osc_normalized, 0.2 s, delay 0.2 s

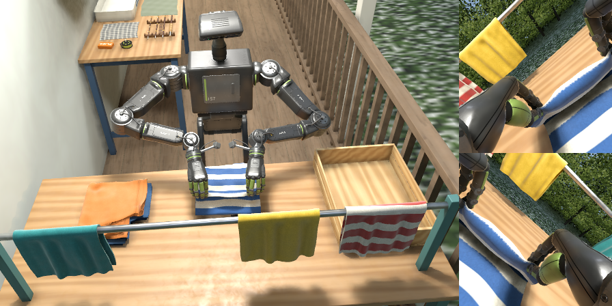R 527 -96 897, 37 5 -93, 91 17 37, 0, tips 16 33 124, 22 48 125, 5 49 127, -13 47 122, -28 49 110. L 529 89 897, 36 -6 -93, -92 17 -37, 0, tips 16 -39 124, 21 -53 126, 8 -52 126, -13 -47 122, -28 -49 109. Base. Camera 1667 -25 2119, -75 2 -66, 6 100 -3

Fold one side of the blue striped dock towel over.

[-0.102, 0.008, -0.045, 0.006, -0.058, 0.000, 1.00, 0.000, 0.000, 0.000, 0.000, 0.000, 0.000, 0.000, 0.000, 0.000, 0.000, 0.000, 0.000, 0.000, 0.000, 0.000, -0.102, 0.006, -0.040, -0.008, -0.046, 0.000, 1.00, 0.000, 0.000, 0.000, 0.000, 0.000, 0.000, 0.000, 0.000, 0.000, 0.000, 0.000, 0.000, 0.000, 0.000, 0.000, 0.000, 0.000, 0.000]
